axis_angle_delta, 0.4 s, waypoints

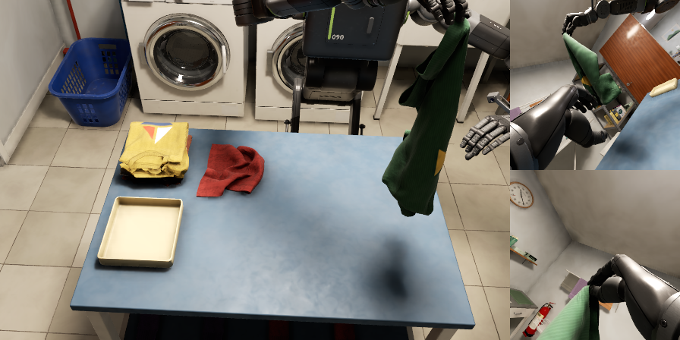R 645 75 647, 71 61 -35, 24 26 94, 0, tips 15 42 125, 22 53 126, 5 52 126, -12 47 121, -28 49 109. L 526 259 237, 49 -65 -58, -35 47 -81, 52, tips 15 -14 124, 21 -80 125, 4 -80 125, -13 -81 121, -28 -83 109. Base. Camera 1386 -215 1034, -68 -4 -73, -7 100 2

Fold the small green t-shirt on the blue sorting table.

right position: 0.1 -0.2 0.5; rotation: 0.47 -0.84 -0.26 0.9; thumb: 0.7 4.6 -3.0; index: -0.3 -2.9 -1.5; middle: -0.1 -1.4 -0.8; ring: 0.0 0.0 0.0; little: 0.0 0.1 0.0
left position: 0.1 -0.3 0.0; rotation: -0.83 -0.55 0.02 0.2; gripper: 5.2; thumb: 0.0 0.0 0.0; index: 0.0 0.0 0.0; middle: 0.0 0.0 0.0; ring: 0.0 0.0 0.0; little: 0.0 0.0 0.0
base: 0.0 0.0 0.0
